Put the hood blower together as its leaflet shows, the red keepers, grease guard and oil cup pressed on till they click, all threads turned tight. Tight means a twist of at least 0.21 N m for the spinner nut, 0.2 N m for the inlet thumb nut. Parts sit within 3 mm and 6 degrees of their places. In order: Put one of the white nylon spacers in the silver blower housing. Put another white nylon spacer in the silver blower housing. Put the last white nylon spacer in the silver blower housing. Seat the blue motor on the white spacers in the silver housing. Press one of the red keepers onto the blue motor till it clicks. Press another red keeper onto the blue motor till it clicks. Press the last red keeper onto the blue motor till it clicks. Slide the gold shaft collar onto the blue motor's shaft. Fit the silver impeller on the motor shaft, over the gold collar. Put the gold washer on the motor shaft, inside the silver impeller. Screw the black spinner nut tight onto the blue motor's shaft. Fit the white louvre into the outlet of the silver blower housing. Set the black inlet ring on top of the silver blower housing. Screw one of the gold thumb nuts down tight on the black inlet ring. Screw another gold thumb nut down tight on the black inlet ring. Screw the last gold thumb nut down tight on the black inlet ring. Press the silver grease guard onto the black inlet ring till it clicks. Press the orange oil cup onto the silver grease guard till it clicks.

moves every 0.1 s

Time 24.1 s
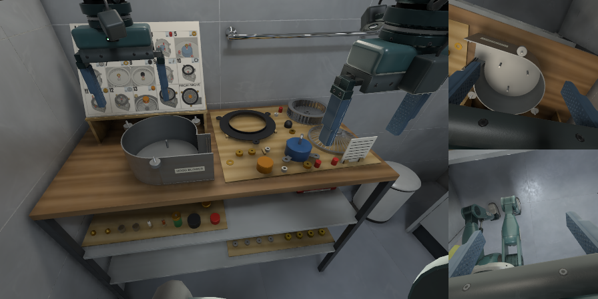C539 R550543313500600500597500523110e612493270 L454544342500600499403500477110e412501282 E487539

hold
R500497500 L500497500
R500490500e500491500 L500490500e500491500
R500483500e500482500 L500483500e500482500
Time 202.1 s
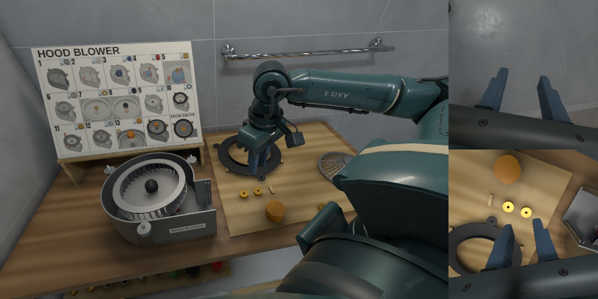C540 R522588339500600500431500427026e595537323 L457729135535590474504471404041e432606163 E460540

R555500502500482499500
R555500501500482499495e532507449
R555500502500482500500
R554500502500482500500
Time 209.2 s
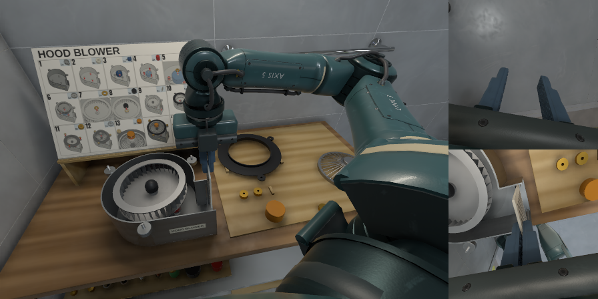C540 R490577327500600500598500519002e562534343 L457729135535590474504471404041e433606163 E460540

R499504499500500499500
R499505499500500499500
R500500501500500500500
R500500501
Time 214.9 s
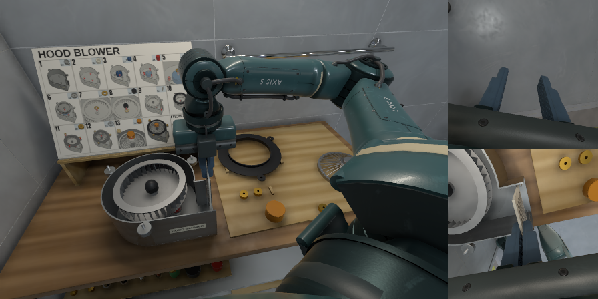C540 R489580327499600500598500519002e562535343 L457729135535590474504471404041e433606163 E460540

R499503499
hold
hold
R499503500
R499503501
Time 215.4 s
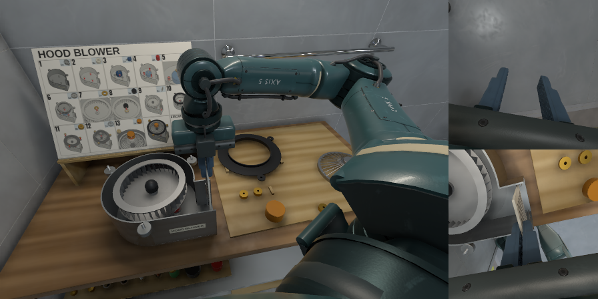C540 R489580327500600500598500519002e561535344 L457729135535590474504471404041e433606163 E460540

hold
R500503502
R501504502
R502503502
hold
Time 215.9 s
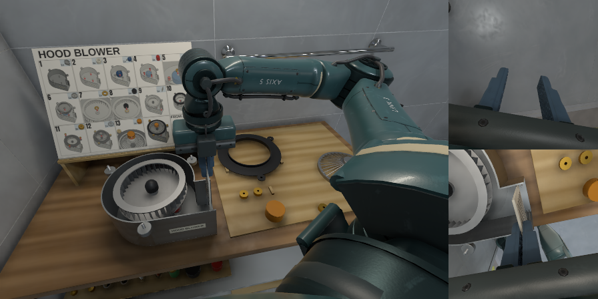C540 R489580327499600500598501519002e562535343 L457729135535590474504471404041e433606164 E460540

R502503501
R503504500
R502504499
R502503499
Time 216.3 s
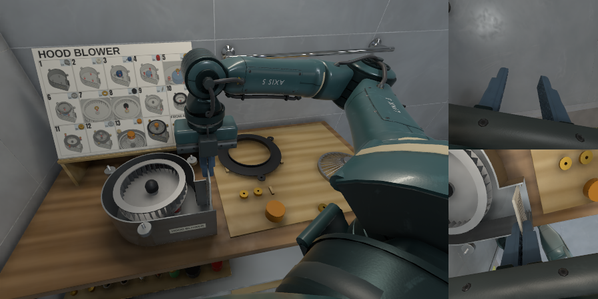C540 R489580327499600500598501519002e563536343 L457729135535590474504471404041e433606163 E460540

R501503498
R501503497
R500504497
R499504498
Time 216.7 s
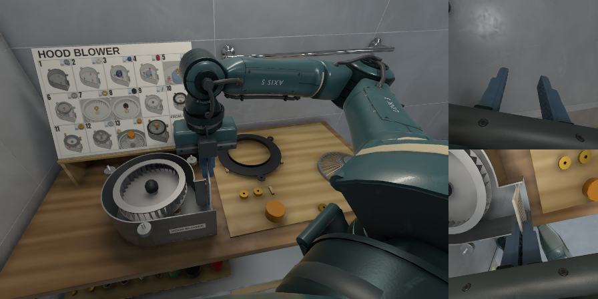C540 R489580326499600501598501519002e562535343 L457729135535590474504471404041e433606163 E460540

R498503498
hold
R498503499
R497503499
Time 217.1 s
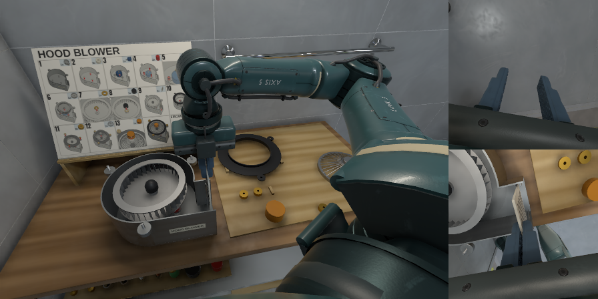C540 R489580326500600501598499519002e561535344 L457729135535590474504471404041e433606163 E460540

hold
R498503500
R498503501
R499503502
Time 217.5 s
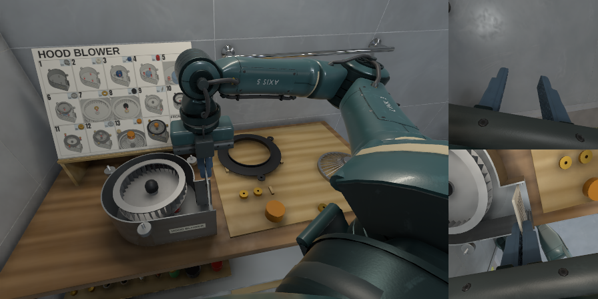C540 R488580326501600500598499519002e560535344 L457729135535590474504471404041e433606163 E460540

R500503503
hold
R501504503
R501503503
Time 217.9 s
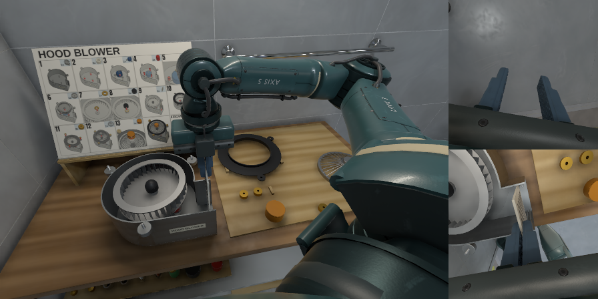C540 R488580327500600500598500519002e561536344 L457729135535590474504471404041e433606163 E460540

R502503504
R503503504
R503504504
R503504504
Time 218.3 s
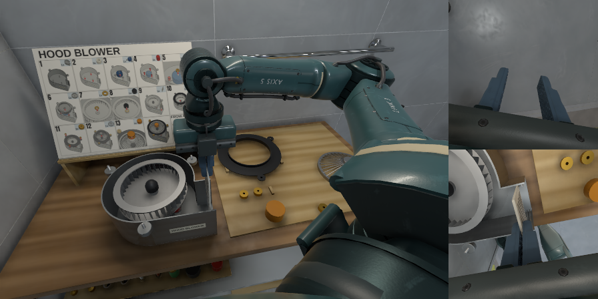C540 R489580327499600499598502520002e562536344 L457729135535590474504471404041e433606164 E460540

R504503505
R504503504
R504504503
R503504503502501498500
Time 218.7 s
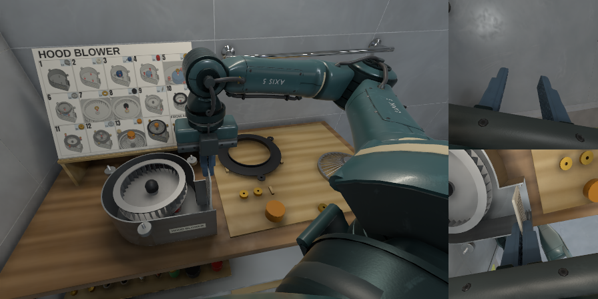C540 R489580327498600499598502520002e563536343 L457729135535590474504471404041e433606164 E460540

R503503502
R503503501
R501503501
R501502502
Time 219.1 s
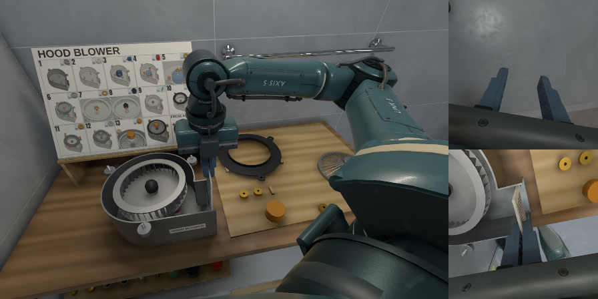C540 R490580327499600500598501519002e563536343 L457729135535590474504471404041e433606163 E460540

R501502502
R500502502500500500500
R500502501500500501500
R499502501500500501500
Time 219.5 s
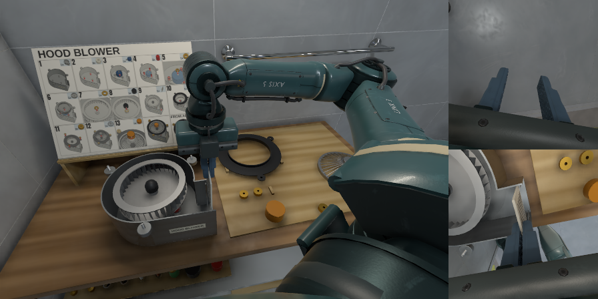C540 R490581327498600499598502520002e563536343 L457729135535590474504471404041e433606163 E460540

R499502500500500501500
R499502500499500501500
R500503500
R500503500
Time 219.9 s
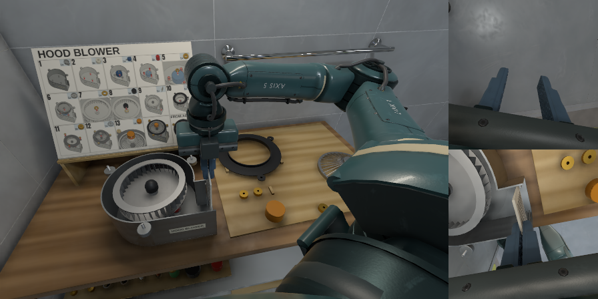C540 R489582327497600498598503519002e564537343 L457729135535590474504471404041e433606163 E460540

R500503500
R500503500
R500504500500500499500
R500504500
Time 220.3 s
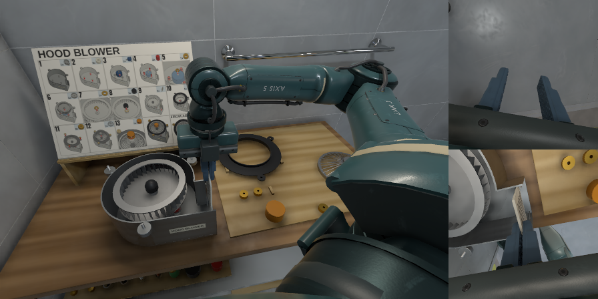C540 R489584327498600498598502520002e564537343 L457729135535590474504471404041e433606163 E460540

R500503500
R500503500
R500503500
R500503500
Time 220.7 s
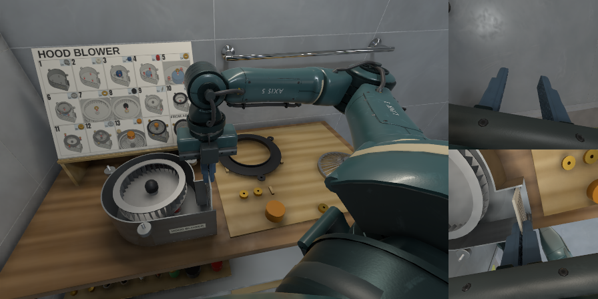C540 R489585327498600498598502520002e564538343 L457729135535590474504471404041e433606163 E460540

R500503500
R500504500
R500504500
R500503500
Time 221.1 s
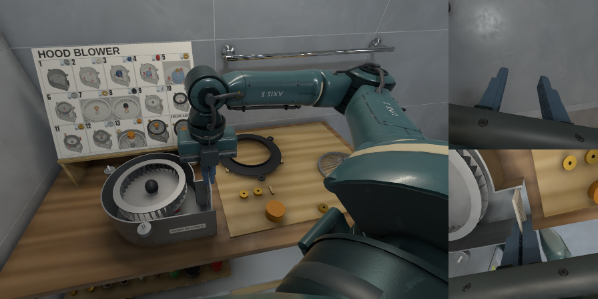C540 R490586327498600498598502520002e564539343 L457729135535590474504471404041e433606163 E460540

R500503500
R500503500
R500503500
R500503500
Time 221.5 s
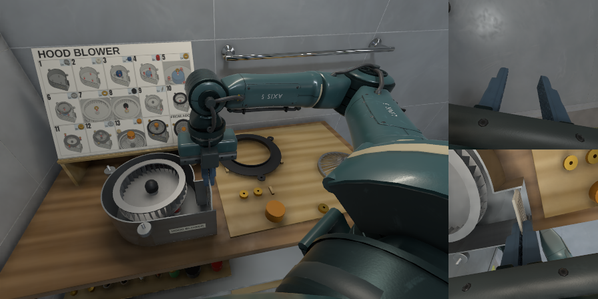C540 R490588327498600498598502520002e564539343 L457729135535590474504471404041e433606163 E460540

R500503500
R500503500
R500504500
R500504500
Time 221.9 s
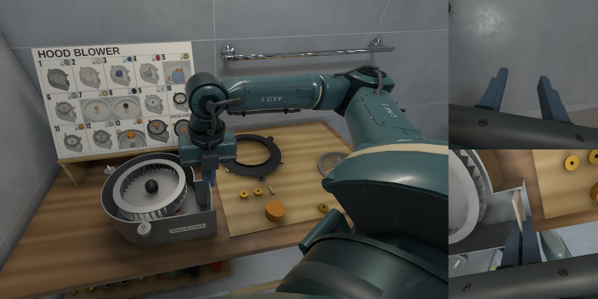C540 R489589327498600498598502520002e564540343 L457729135535590474504471404041e433606163 E460540

R499503500
R499503500
R500503500
R500503500
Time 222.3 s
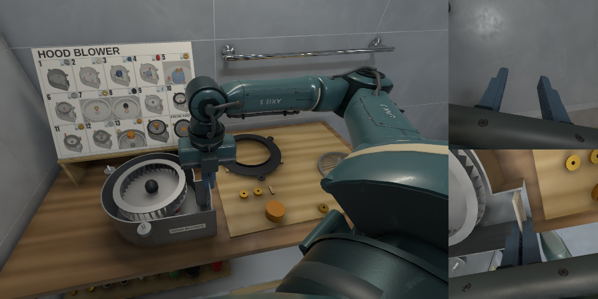C540 R489591327498600498598502520002e564540343 L457729135535590474504471404041e433606163 E460540

R500503500
R500503500
R500504500
R500504500
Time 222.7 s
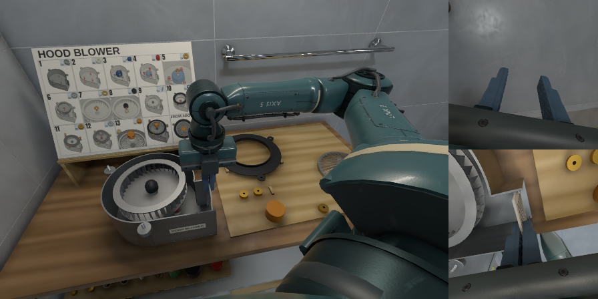C540 R489592327498600498598502520002e564541343 L457729135535590474504471404041e433606163 E460540

R500503500
R500503500
R500503500
R500503500
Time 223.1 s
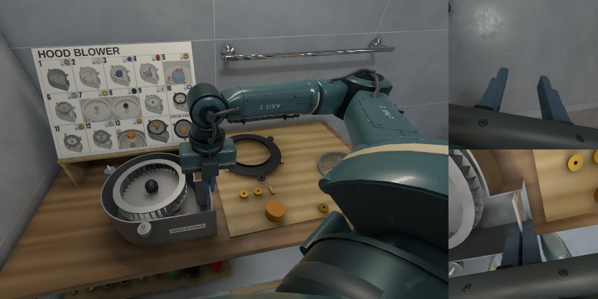C540 R489594327498600498598502520002e564541343 L457729135535590474504471404041e433606163 E460540

R499503500
R499503500
R500503500
R500503500
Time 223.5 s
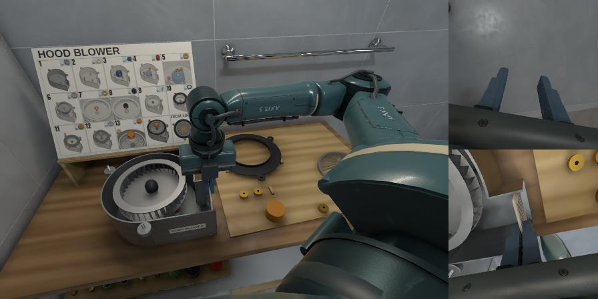C540 R489595327499600498598502520002e564542343 L457729135535590474504471404041e433606163 E460540

R500503500500500500500
R500504500
R500504500
R500503500
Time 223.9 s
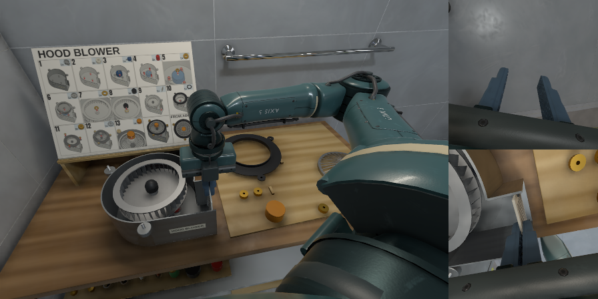C540 R489596327499600498598502520002e564542343 L457729135535590474504471404041e433606163 E460540

R500503500
R500503500
R500503500500500499500
R500503500
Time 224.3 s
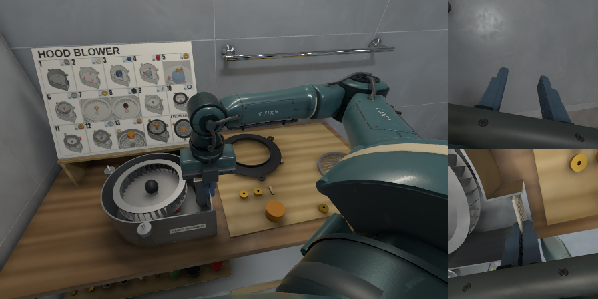C540 R489598327499600499598501520002e563543343 L457729135535590474504471404041e433606163 E460540

R500503500
R500503500
R500503500
R500503500
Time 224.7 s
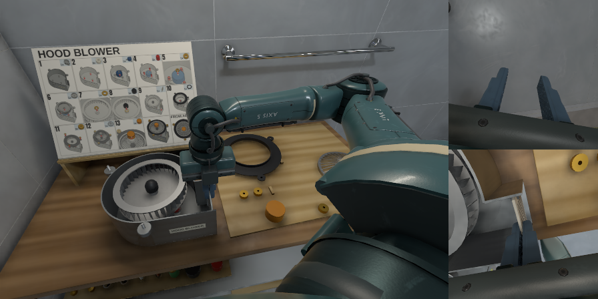C540 R489599327500600498598501520002e563543343 L457729135535590474504471404041e433606163 E460540

hold
hold
hold
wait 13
R500505500
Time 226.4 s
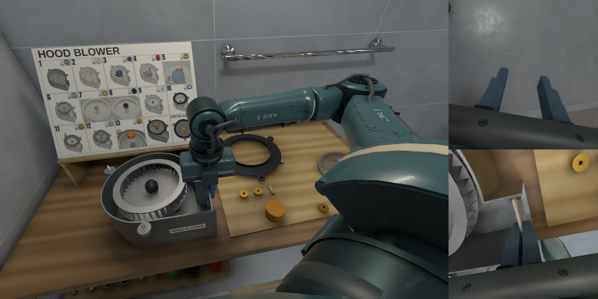C540 R489600327499600498598501520002e563544343 L457729135535590474504471404041e433606163 E460540

R500510500
R500511500
R500508500
R500504500
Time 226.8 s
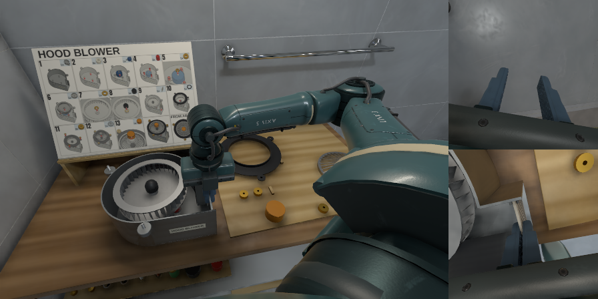C540 R489603327499600499598501520002e563545343 L457729135535590474504471404041e433606163 E460540

R500503500
R500503500500500500500
hold
R500503501500500500513
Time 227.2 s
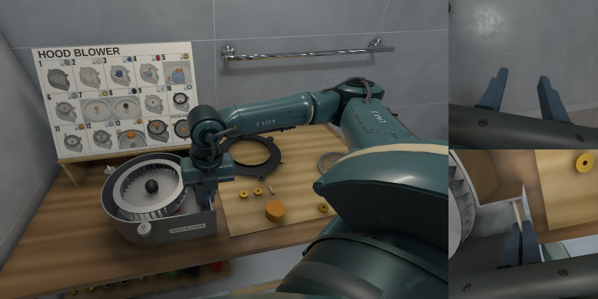C540 R489603327499600499598501520002e563545343 L457729135535590474504471404041e433606164 E460540

R500501501
R500499500
hold
hold
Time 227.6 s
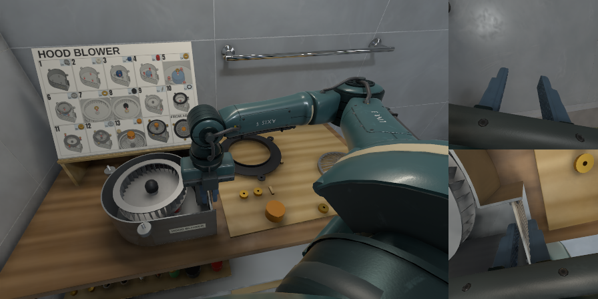C540 R489603327499600499598501520015e563545343 L457729135535590474504471404041e433606163 E460540

hold
hold
hold
R501487501500501500500
R504475503500503500505
